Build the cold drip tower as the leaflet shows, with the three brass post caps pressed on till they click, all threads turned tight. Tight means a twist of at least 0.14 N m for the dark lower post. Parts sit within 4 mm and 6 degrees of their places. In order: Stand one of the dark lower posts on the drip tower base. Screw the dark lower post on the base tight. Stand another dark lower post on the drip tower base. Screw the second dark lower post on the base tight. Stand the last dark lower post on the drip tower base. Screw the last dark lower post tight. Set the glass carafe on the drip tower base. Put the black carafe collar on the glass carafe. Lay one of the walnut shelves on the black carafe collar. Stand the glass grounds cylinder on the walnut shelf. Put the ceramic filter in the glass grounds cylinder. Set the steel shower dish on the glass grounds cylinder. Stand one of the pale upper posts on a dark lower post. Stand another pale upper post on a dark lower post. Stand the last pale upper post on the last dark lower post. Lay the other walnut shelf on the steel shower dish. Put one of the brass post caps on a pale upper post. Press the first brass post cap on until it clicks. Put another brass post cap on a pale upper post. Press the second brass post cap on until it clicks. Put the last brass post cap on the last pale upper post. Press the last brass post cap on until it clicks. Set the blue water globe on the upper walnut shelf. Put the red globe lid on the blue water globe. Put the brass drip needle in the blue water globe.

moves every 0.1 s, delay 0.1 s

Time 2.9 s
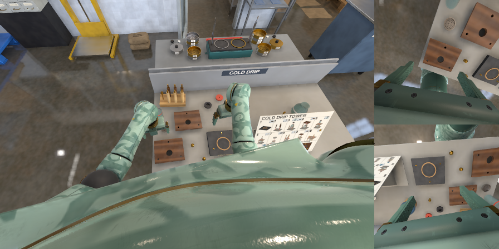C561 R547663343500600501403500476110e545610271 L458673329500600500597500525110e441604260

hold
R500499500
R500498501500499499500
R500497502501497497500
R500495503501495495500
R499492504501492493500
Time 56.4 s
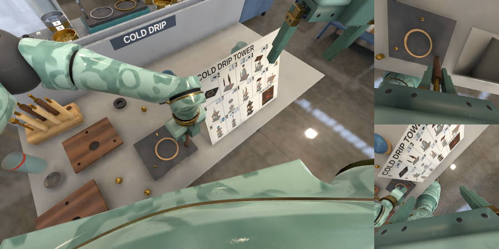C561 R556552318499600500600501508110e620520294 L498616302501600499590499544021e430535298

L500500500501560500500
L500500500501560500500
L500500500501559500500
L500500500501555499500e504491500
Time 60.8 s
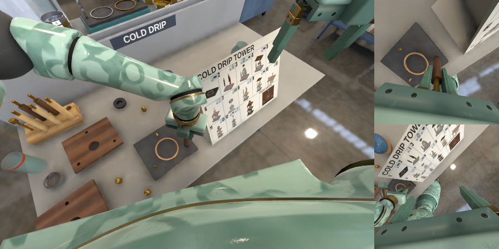C561 R556551318499600500600501508110e620520294 L498616302500600499596500471021e433529298

hold
L499499500500501500513
hold
hold
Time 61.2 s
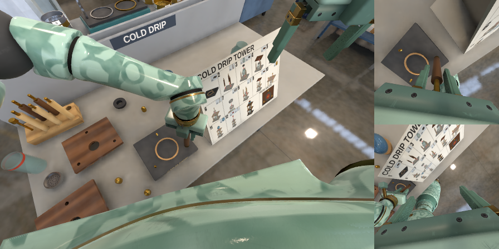C561 R556551318499600500600501508110e620520294 L497616302500600499595500470034e433529298

hold
L501498499
L500490499
L500478499
L500464500
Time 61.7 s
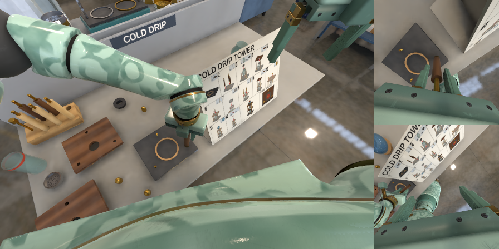C561 R556551318499600500600501508110e620520294 L497613302500600499595500470034e432526298

L500455500e490474495
L497457500
L492463501500499500506
L478468505500495500500
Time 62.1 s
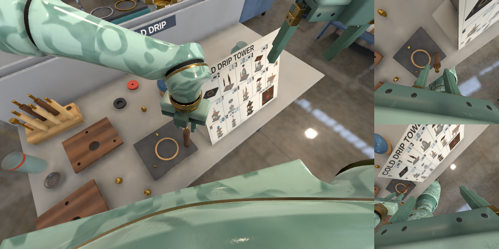C561 R556552318499600500600501508110e620521295 L497595302500600500595500470034e428515295

L463471509500491500500
L451475512500486500500
L445479513499482500500
L443482513499480500500
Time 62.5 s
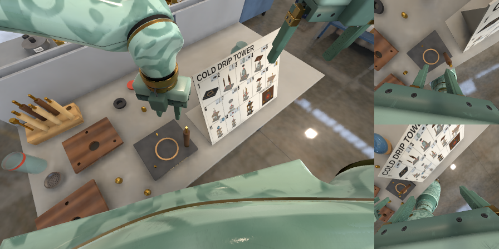C561 R556552318499600500600501508110e620521294 L480583307501600500599499485040e409508288

L442484514500479501500
L441487514500479501500
L440488514500480501500
L439489514500480501500
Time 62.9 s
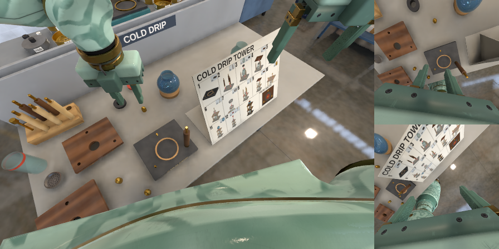C561 R556552318499600500600501508110e620521294 L455577313501600500599499516040e391506275

L439490514500479501500
L439492515500479501500
L439495515500480501500
L439497515500480501500
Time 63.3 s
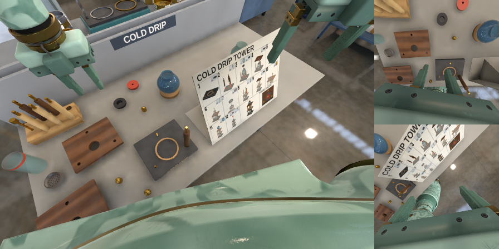C561 R556552318499600500600501508110e620521295 L429573319501600501589498545040e380507263

L438498515500480501500
L438500515500479501500
L439503515500479501500
L439507515500480501500
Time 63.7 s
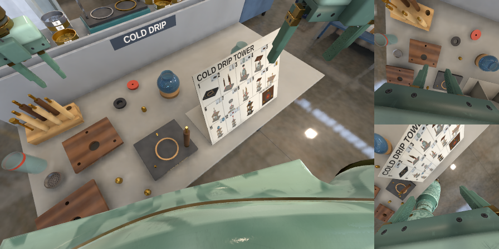C561 R556552318499600500600501508110e620520295 L403572325502600501572498569040e375510258

L438510515500480501500
L439515514500479501500
L442520514500479502500
L445527513500480502500
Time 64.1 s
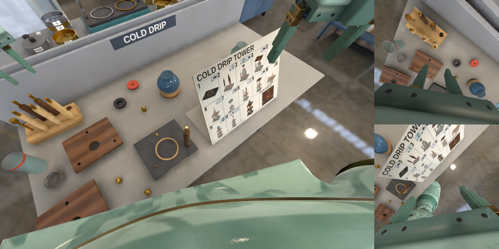C561 R556552318499600500600501508110e620520295 L377577331502600501548499588040e375516260

L451534512500481501500
L462538509500486501500
L475537506501492502500
L486530503
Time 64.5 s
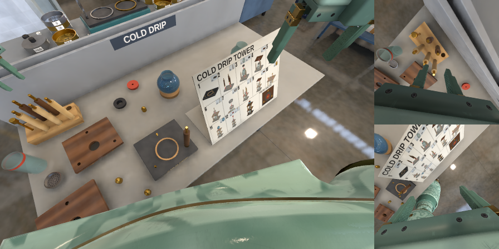C561 R556552318499600500600501508110e620520294 L359591336501600500526499597040e378526267

L494521501
L498511501500500501500
hold
hold
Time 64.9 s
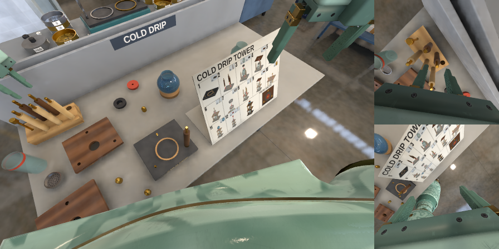C561 R556552318499600500600501508110e620520294 L356599337500600501525499597040e379530269

L500500499
L500502499
L500509499
L499517500
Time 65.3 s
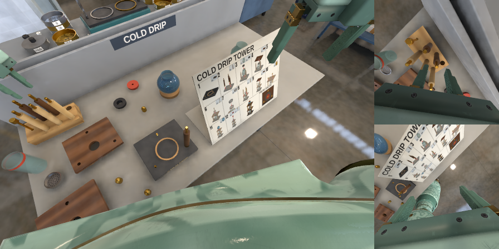C561 R556552318499600500600501508110e620520295 L356600337500600501525499597040e379530269

L499525500
L500530500
L500532500
L500530500
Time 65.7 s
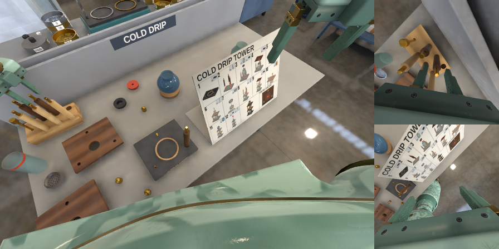C561 R556552318499600500600501508110e620520294 L356611337500600501525499597040e381538271

L500523500
L500516499500500500460
L500508499
hold
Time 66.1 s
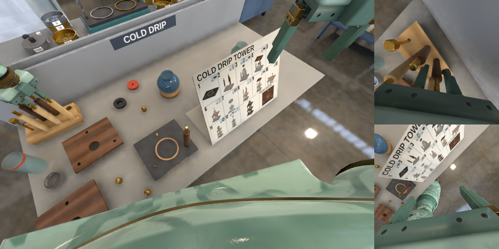C561 R556552318499600500600501508110e620520294 L356620337500600501524499597021e383543273

hold
L500500499
L500493499
L500483499
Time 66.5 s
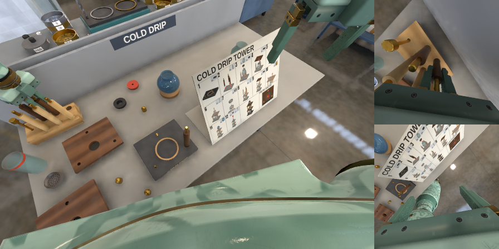C561 R556552318500600500600500508110e620520294 L356619336500600501525499597021e382542272

L500472500
L500465499
L501454499
L502445498
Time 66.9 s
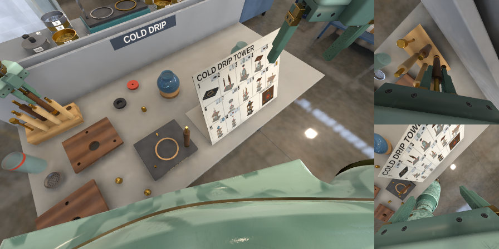C561 R556552318499600500600501508110e620520294 L356605337500600501525499597021e379533269

L506439496
L510438492
L516441487
Re500501500 L522446481e492466475
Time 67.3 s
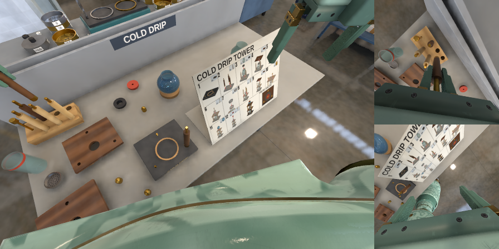C561 R556552318499600500600501508110e620520294 L360579333499600501525499597021e376518262

L531460474e490472468
L537476469
L538492469
L534501472
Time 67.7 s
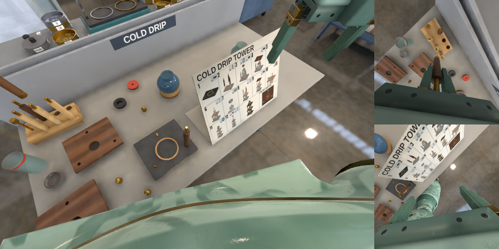C561 R556552318499600500600501508110e620521295 L374568322499600501525499597021e371510249

L525507480
L515508488
L507506494
L503501498
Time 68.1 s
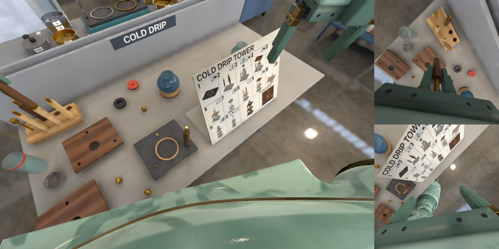C561 R556552318499600500600501508110e620521295 L381571316500600501525499597021e369512244

hold
hold
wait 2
B496499500
B485494501
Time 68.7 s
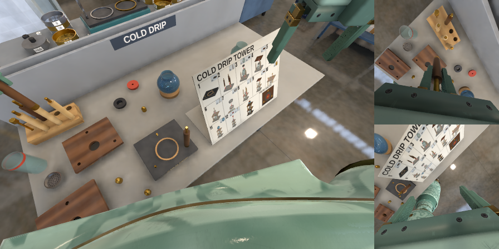C561 R556552318500600500600500508110e621521294 L382571316500600501525499597021e369512244

B471489502
B461485503
B458484502
B464486502
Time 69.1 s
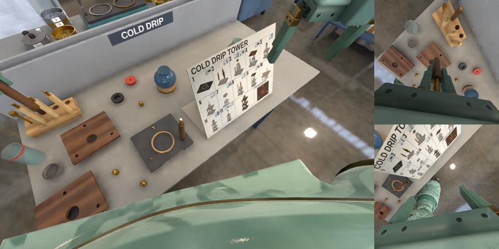C561 R556552319499600500600501508110e621521293 L382570316500600501525499597021e370512243

B477492501
hold
hold
hold
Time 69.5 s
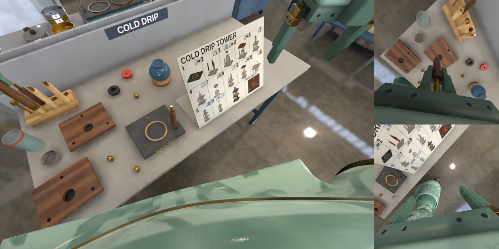C561 R556552319499600500600501508110e620521295 L382570316500600501525499597021e369512245

hold
hold
hold
hold
